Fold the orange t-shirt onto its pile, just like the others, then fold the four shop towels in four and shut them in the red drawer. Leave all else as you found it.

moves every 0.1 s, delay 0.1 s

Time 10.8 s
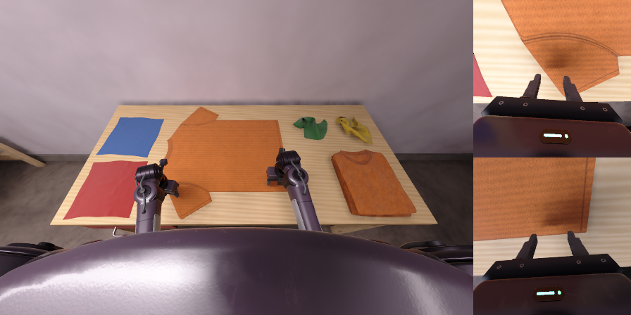C558 R548678320500600500600500500054e556623230 L427678305499600500599501488046e447621219 E500558

R531513493 L528514462500504500500
R528511494 L526513465500503499500
R517507496 L516508478
hold
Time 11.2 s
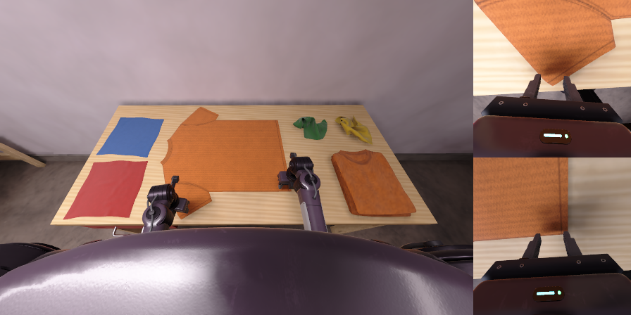C558 R561684318500600500600500499046e555623228 L438684290500600500599500483046e446615202 E500558

L500500500
L500500500
R500499499
hold
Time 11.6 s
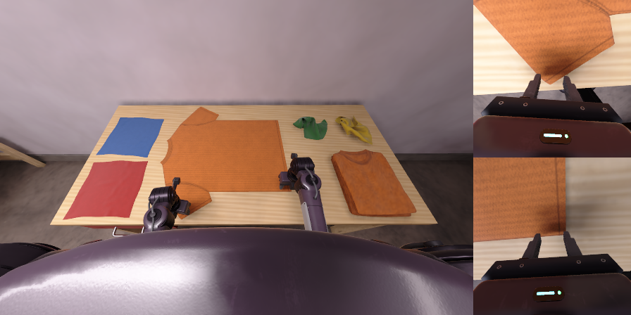C558 R561684318500600500600500499046e555623228 L439684289500600500599500483046e447615200 E500558

R501498498 L500499498
R500498498 L500499498
R500499498
hold
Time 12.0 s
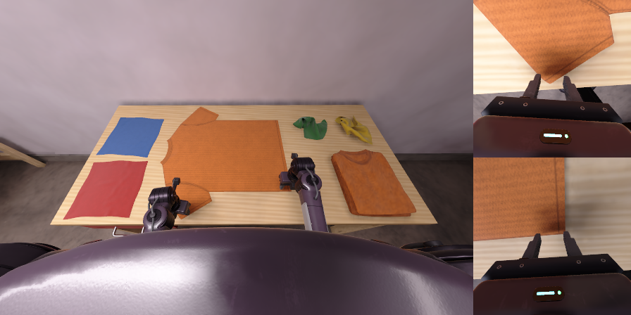C558 R561683317500600500600500499046e555623228 L439684289500600500599500483046e447615200 E500558

hold
hold
R500503499 L499503499
R500507499 L499507499
R500509499 L500509499
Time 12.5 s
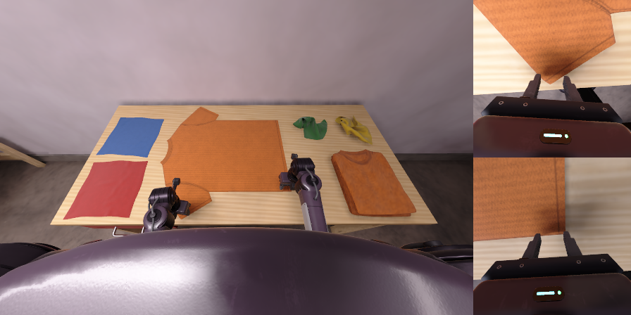C558 R561685317500600500600500499046e555623227 L438685289500600500599500483046e447615200 E500558

R501509500 L500509499
R501508500 L499508499
R501507499 L499508498
R500504499 L500505499
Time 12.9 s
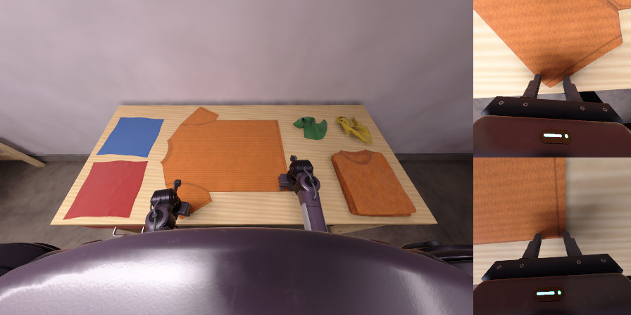C558 R562689317500600499600500499046e556623228 L438689289500600500599500483046e447615201 E500558

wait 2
R500500499
hold
R500501499 L500501499
R500502499 L500502499
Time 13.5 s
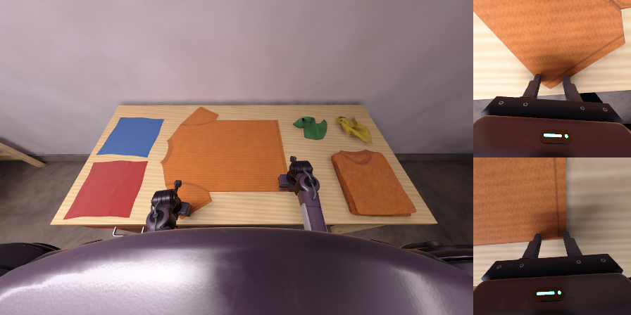C558 R562690317500600500600500499046e556623228 L438690289500600500599500483046e447615201 E500558

L500502499
hold
hold
R500501499500499500490 L500501499500501501490
